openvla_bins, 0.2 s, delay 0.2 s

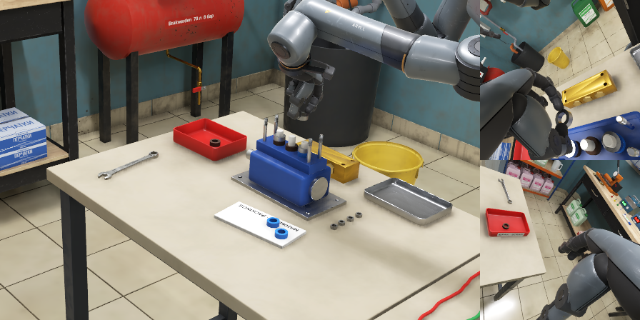R 178 -334 1959, -5 90 43, -100 -6 0, 96, tips 17 -13 122, 29 106 123, 6 107 125, -18 107 121. L 127 -95 1671, -17 86 48, -47 36 -81, 9, tips 17 -27 108, 25 -62 109, 6 -44 64, -13 -42 56. Base. Camera 787, 5 -90 -43

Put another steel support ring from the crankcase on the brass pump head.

128 128 128 128 128 128 255 128 128 128 128 128 128 128 128 128 128 128 128 145 145 164 128 128 128 0 128 128 128 128 128 128 128 128 128 128 128 128 128 128 128
